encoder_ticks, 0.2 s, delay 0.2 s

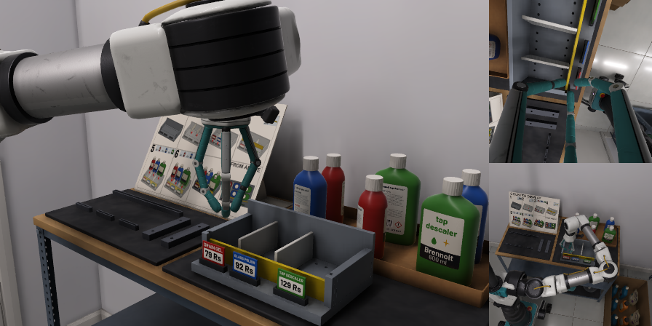R joints 123 70 -110 111 -79 93 55, 452 -308 939, -2 1 -100, -96 28 2, 18, tips 0 -16 200, 13 7 200, -14 8 199. Torso joints 267. Base. Camera -121 -872 1232, 72 65 -26, 67 -74 0
3444,2849,801,3306,1143,3101,2673,18,0,-16,200,13,7,200,-14,8,199,267,0,0,2048

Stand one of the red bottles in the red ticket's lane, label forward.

3451,2852,807,3314,1139,3105,2701,19,0,-16,199,13,8,200,-14,8,200,267,0,0,2048
